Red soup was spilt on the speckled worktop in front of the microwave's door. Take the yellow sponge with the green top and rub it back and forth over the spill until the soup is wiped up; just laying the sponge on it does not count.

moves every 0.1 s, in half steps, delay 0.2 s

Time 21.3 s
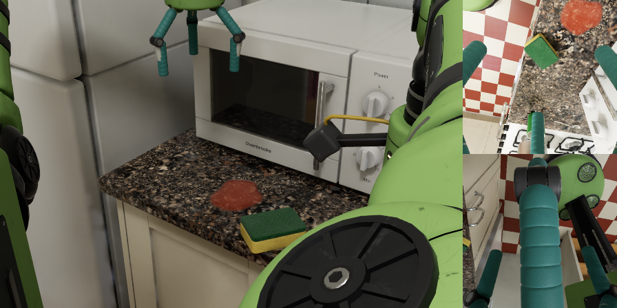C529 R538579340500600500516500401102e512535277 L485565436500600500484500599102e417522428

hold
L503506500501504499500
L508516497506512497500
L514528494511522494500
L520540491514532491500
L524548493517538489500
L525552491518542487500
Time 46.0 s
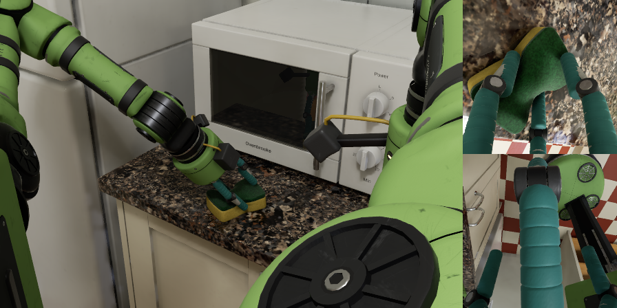C529 R538579340500600500516500401102e512535277 L499629453554578531568438540046e411544441

L451506590
L461506574
L482506533
L506506491
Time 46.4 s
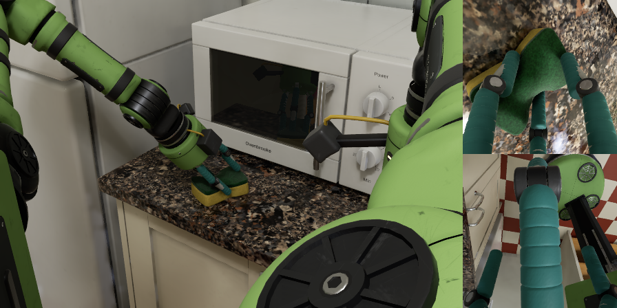C529 R538579340500600500516500401102e512535277 L492628467554578531567438540046e410537437

L526508453
L542508426
L552508408
L556506403
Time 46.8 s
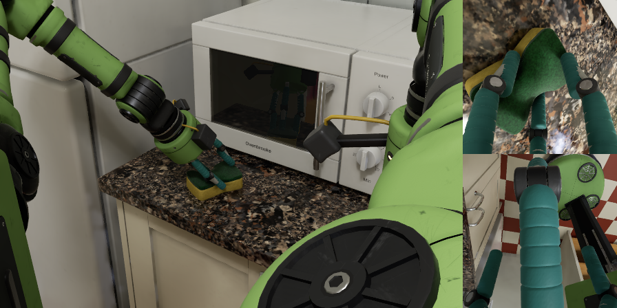C529 R538579340500600500516500401102e512535277 L492629466553579532568438540046e410539438

L552506410
L545506423
L529506447
hold
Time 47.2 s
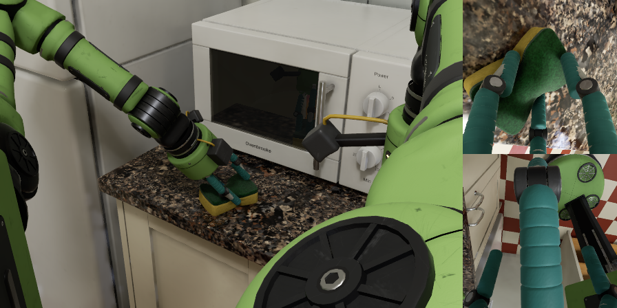C529 R538579340500600500516500401102e512535277 L500629452553578533568438540046e412546442

hold
hold
hold
L504508493
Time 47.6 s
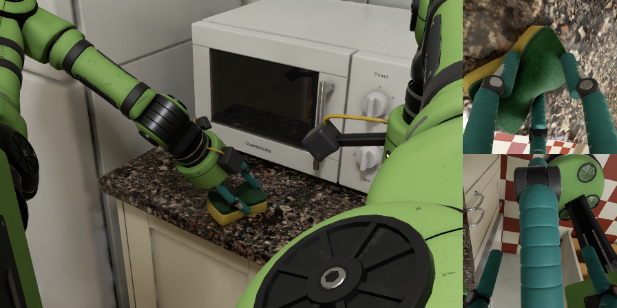C529 R538579340500600500516500401102e512535277 L502628448553578533568438540046e414548444

hold
hold
L511494483e500514506
L522480469497502500500e507516507
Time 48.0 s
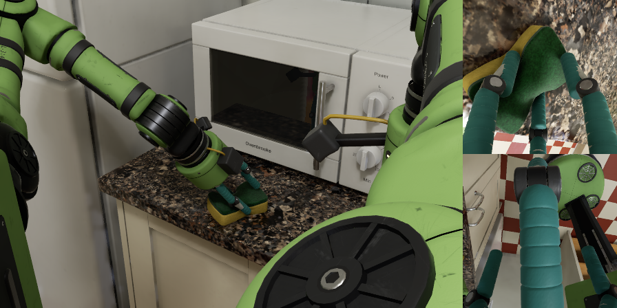C529 R538579340500600500516500401102e512535277 L502628448553578533568438539046e414548444

L539468443497506500500e520534514
L553464420500508500500
L561474406500510500500
L564490406500512500500
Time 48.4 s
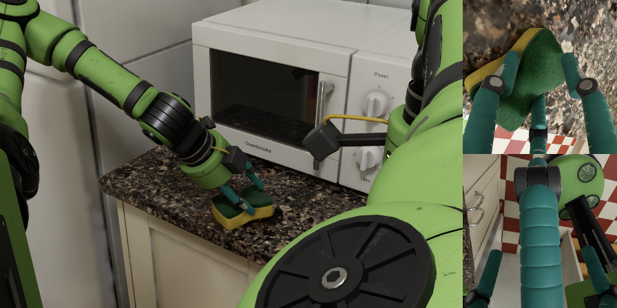C529 R538579340500600500516500401102e512535277 L506625443553579531568438539046e416553446

L556512434
L544528467
L528528491
hold
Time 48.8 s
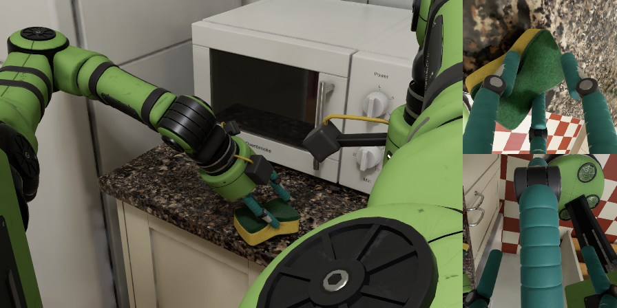C529 R538579340500600500516500401102e512535277 L515624429555579528571438535045e426576450

hold
L501504499
hold
hold
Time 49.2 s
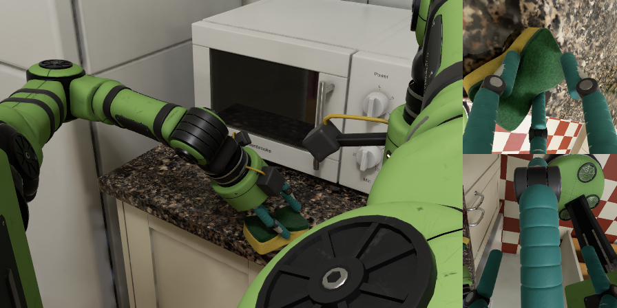C529 R538579340500600500516500401102e512535277 L518627429555579528570438535046e427580450

L501502499500500500540
L501502499500500500540
L501502499500500500540
L500502500500500500534
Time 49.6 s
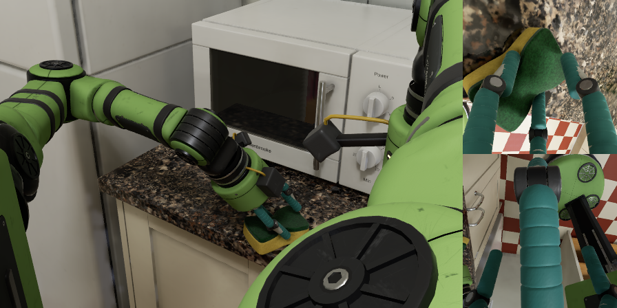C529 R538579340500600500516500401102e512535277 L518627429555579528570438535057e427581450

hold
hold
L496492499
L490480496
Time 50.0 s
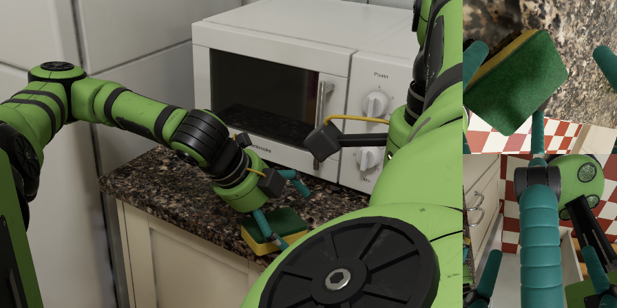C529 R538579340500600500516500401102e512535277 L518627429555579528570438535100e427581450

L480462489
L469442483
L463436481
L464438482
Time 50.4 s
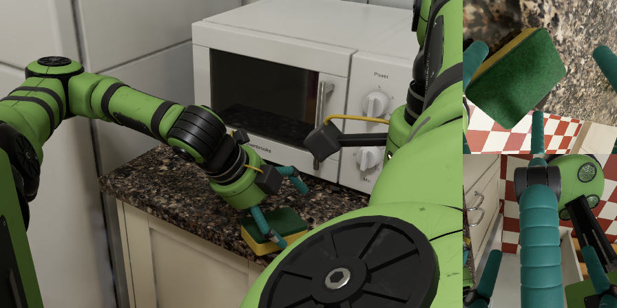C529 R538579340500600500516500401102e512535277 L516624428555579528570438535100e426575450

L472454486
L484472493
hold
hold
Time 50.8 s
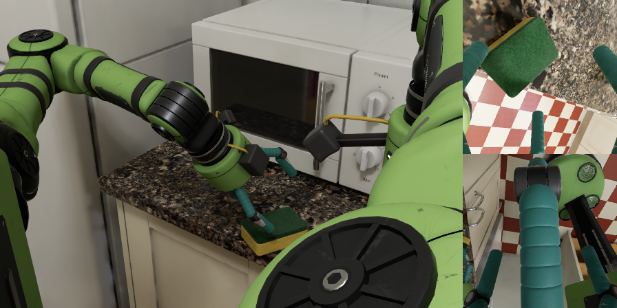C529 R538579340500600500516500401102e512535277 L511614425555578528570438535100e422566449

hold
hold
hold
hold
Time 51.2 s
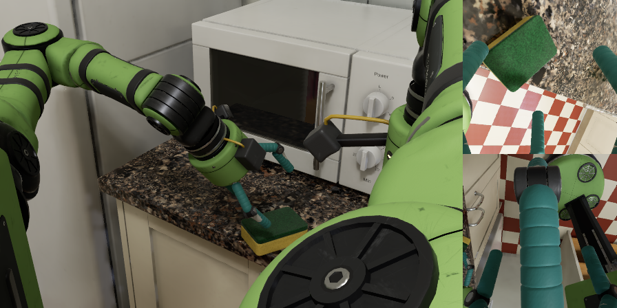C529 R538579340500600500516500401102e512535277 L510613425555579528570438535100e422565449

hold
hold
hold
hold
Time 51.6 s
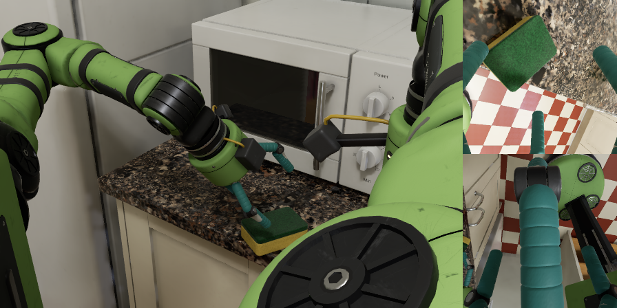C529 R538579340500600500516500401102e512535277 L510613425555579528570438535100e422565449

hold
hold
hold
hold
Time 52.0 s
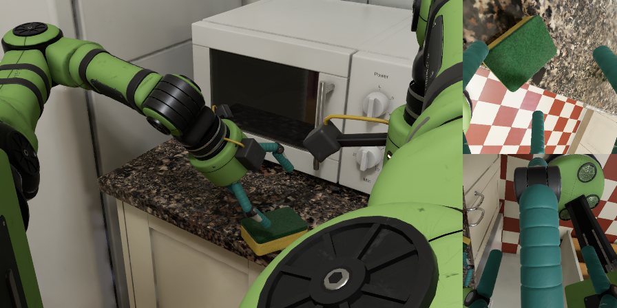C529 R538579340500600500516500401102e512535277 L510613425555579528570438535100e422565449

hold
hold
hold
hold
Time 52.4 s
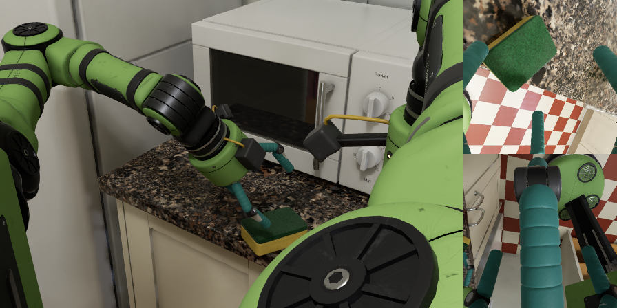C529 R538579340500600500516500401102e512535277 L510613425555579528570438535100e422565449

done
